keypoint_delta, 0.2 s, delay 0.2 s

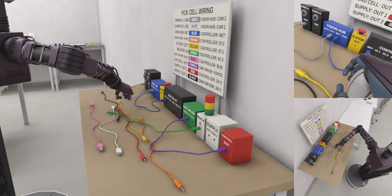R -124 364 1150, -14 91 38, 94 0 34, 11, tips 15 23 91, 15 57 91, 6 37 63, -8 34 56, -18 33 50. Base. Camera 417, -1 30 95, 100 2 0

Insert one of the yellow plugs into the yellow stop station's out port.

R500500499505500502497500499t500500500m500500499l500500500 B535574472
